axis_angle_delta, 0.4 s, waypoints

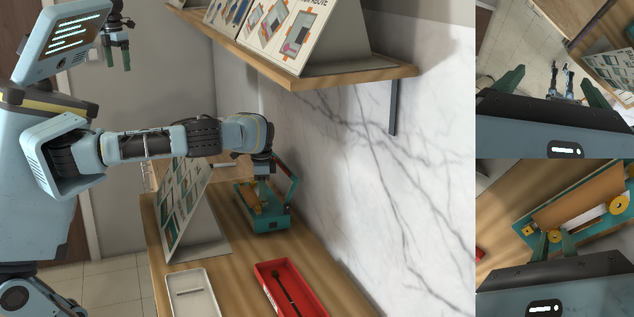R 578 -392 92, 0 1 -100, 69 73 1, 25. L 451 192 455, 0 0 -100, 0 -100 0, 110. Base. Camera -401 -1426 799, 60 70 -38, 74 -67 -5

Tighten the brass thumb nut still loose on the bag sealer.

right position: 0.0 0.0 0.1; rotation: 0.00 0.00 -1.00 1.0; gripper: 4.0
left position: 0.0 0.0 0.0
base: 0.0 0.0 0.0
